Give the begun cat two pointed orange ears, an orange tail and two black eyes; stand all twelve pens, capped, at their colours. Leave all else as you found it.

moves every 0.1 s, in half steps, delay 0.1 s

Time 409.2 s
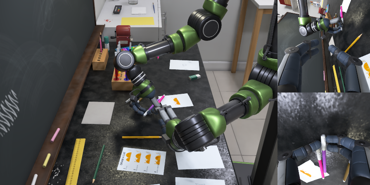C533 R502687496509600495411510544008t500487629i512512629m488513629e560610536 L513651444467515593512599489021t500520646i512481647m488482646e595622450

Rt500499500i500496501m500496501
Rt500501500i500501501m500501501
Rt500502499i500500499m500500499
Rt500504498
Ri500499500m500499500
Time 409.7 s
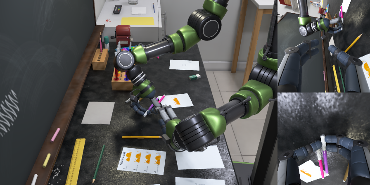C533 R503687496509600495411510544006t500488629i512511629m488512629e560610536 L513651444467515593512599489021t500520646i512481647m488482646e595622450

hold
hold
hold
R506494502498502503500
R506482502497504508500
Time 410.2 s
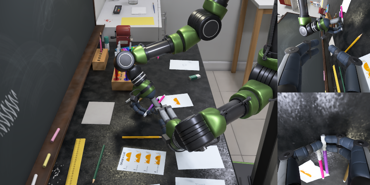C533 R503687496509600495411510544005t500489628i512511629m488511629e560610536 L513651444467515593512599489021t500520646i512481647m488482646e595622450

R505458504493510517500
R504434505488514523500t500502500i500498499m500498499
R504412515479520532500
R501400528470522538500
R496408556459520539500i500497499m500497499
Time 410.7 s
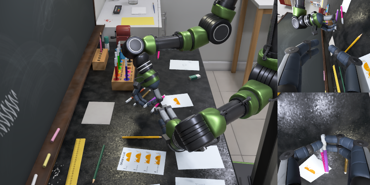C533 R503675497492599486415500552005t500489629i512511630m488512630e572616541 L513651444467515593512599489021t500520646i512481647m488482646e595622450

R488426581448516537500
R482442599444514536500
R479448606444514536500t500503499
R478450608446516537500
R478450608448518541500
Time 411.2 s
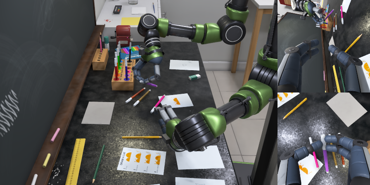C533 R499659515463580453422500563004t500489629i512510630m488511630e591621552 L513651444467515593512599489021t500520646i512481647m488482646e595622450

R479450606451520543500
R480452605454522546500
R480452602456524547500
R479452599457524548500
R477454595462524549500
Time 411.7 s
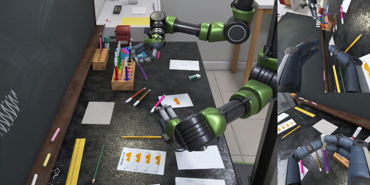C533 R493648538433541438433501574004t500490629i512510630m488511630e599622555 L513651444467515593512599489021t500520646i512481647m488482646e595622450

R474460590466524547500
R464482570476520537500
R455502548484514525500
R457516525
R466516510496502505500
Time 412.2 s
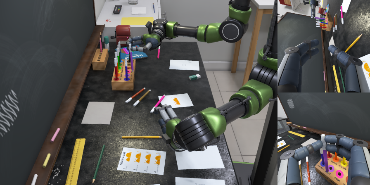C533 R485642554417507444444500583004t500490629i512510630m488511630e595622558 L513651444467515593512599489021t500520646i512481647m488482646e595622450

R482510501
hold
hold
hold
R500502497
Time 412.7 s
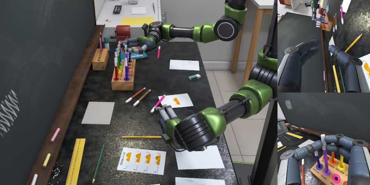C533 R481644555417505444444500583004t500490629i512510630m488511630e591621560 L513651444467515593512599489021t500520646i512481647m488482646e595622450

R496504495
R496508492
R498508493
R499508494
R500508497
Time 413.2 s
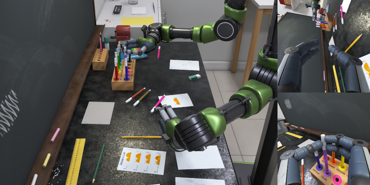C533 R480645554417506444444500583004t500490629i512510630m488511630e590621560 L513651444467515593512599489021t500520646i512481647m488482646e595622450

R501508498
R503506500
hold
hold
hold
R506500505498500503500
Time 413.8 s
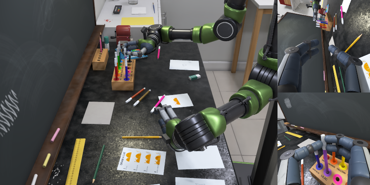C533 R480647553417506444444500583004t500490629i512510630m488511630e590621560 L513651444467515593512599489021t500520646i512481647m488482646e595622450

R511500508494500508500
R516502512491500513500
R519502511488500516500
R521502513489502519500
R521502513487500521500
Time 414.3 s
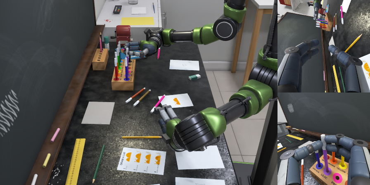C533 R483647555417496444444501583004t500490629i512510630m488511630e590621561 L513651444467515593512599489021t500520646i512481647m488482646e595622450

R521504513486500519500
R519504514487500518500
R519504511489500515500
R516502509492500514500
R508502503
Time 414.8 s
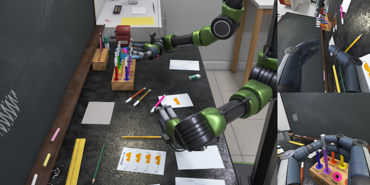C533 R487648558419479445444501583004t500490629i512510630m488511630e588620563 L513651444467515593512599489021t500520646i512481647m488482646e595622450

R498500499
R496502495
R496502495
R498504496
R498506499
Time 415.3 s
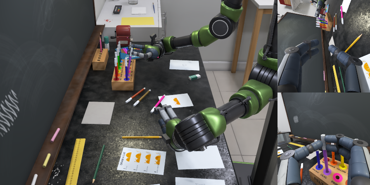C533 R486648558419476446444500583004t500490629i512510630m488511630e586620563 L513651444467515593512599489021t500520646i512481647m488482646e595622450

R500508500
R503506500
R503504500
hold
hold
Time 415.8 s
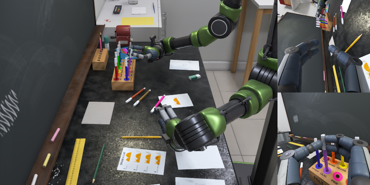C533 R486650558419476446444500583004t500490629i512510630m488511630e585620564 L513651444467515593512599489021t500520646i512481647m488482646e595622450

hold
R498498499502500497500
R495498496503500492500
R492498494505500489500
R493498492508500489500
R493498492508500489500
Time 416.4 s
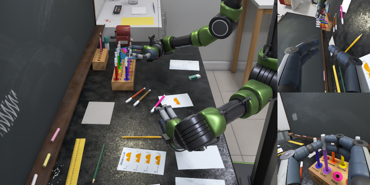C533 R485650557418482445444501583004t500490629i512510630m488511630e586620563 L513651444467515593512599489021t500520646i512481647m488482646e595622450

R493498492508500489500
R492498494508500489500
R492500494508500489500
R490502493508500489500
R490504493508500489500
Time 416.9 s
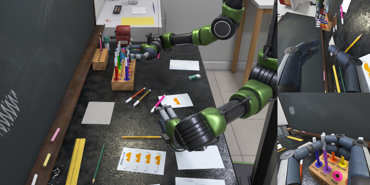C533 R483650556417492444444501583004t500490629i512510630m488511630e588620562 L513651444467515593512599489021t500520646i512481647m488482646e595622450

R493512492507500490500
R495518494506500492500
R496520495
R497516498502500497500
hold
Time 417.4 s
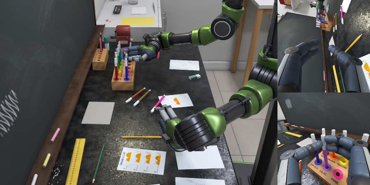C533 R481654554417500444444500583004t500490629i512510630m488511630e587620562 L513651444467515593512599489021t500520646i512481647m488482646e595622450

hold
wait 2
Rt500501500i500499500m500499500
Rt500499500i500501500m500501500
Rt500498500i500502500m500502500
Rt500496500i500504500m500504500
